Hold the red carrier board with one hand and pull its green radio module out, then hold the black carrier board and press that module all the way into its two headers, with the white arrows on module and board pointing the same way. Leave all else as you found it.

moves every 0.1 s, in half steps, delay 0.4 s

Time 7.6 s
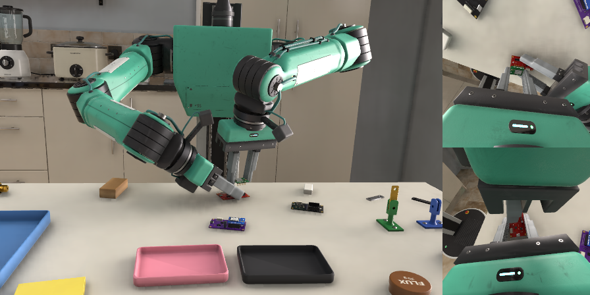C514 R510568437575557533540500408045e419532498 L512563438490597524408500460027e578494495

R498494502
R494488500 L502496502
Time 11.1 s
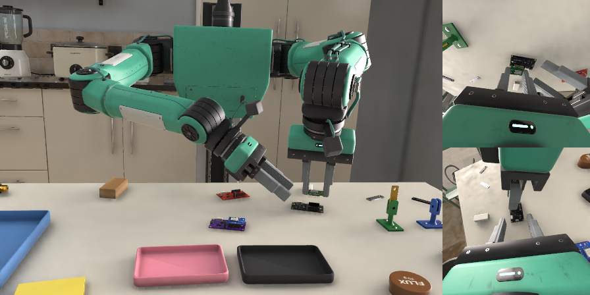C514 R536563425579557479474500403047e420525496 L548563423507596527403500526027e578498495

R532512494 L500506504
R522512496 L500506504
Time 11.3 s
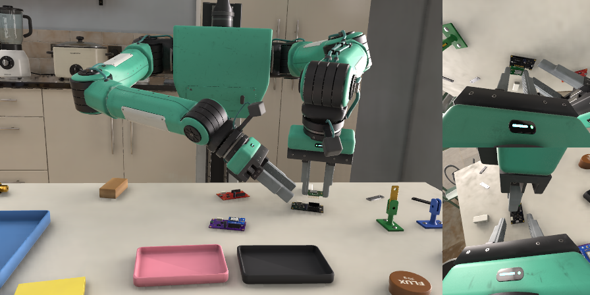C514 R538564424579557479474500403047e423526495 L548563423506596527403499526027e579498495

R512510500
R504506500 L498500502
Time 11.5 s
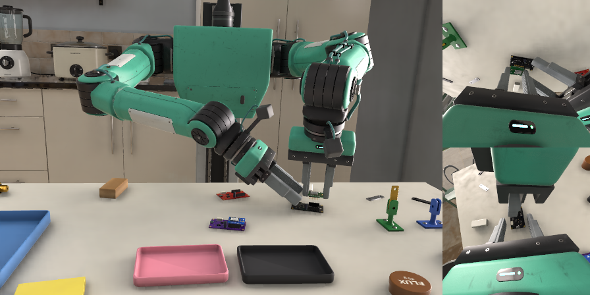C514 R542566423579557480475500403047e428527495 L548564423506596526403499526027e580499495

R500504502 L500500504
R500500502 L500500504
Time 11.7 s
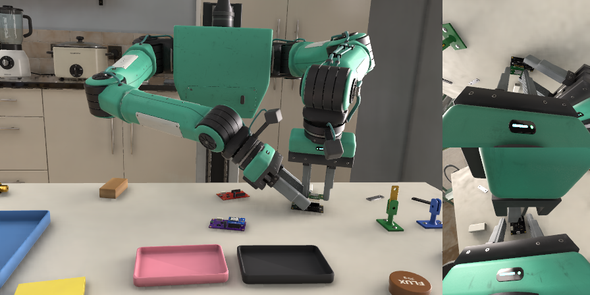C514 R545567422579558480475500403047e431528495 L548565423506596526403500526027e580499495

hold
hold
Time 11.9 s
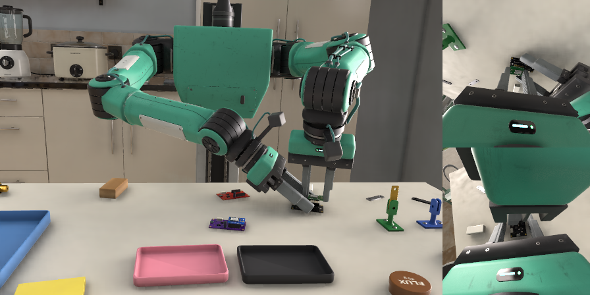C514 R546568422579557480475500403047e432529495 L548566423506596526403500526027e580499495

R500500502500500500460
R500500502500500500460
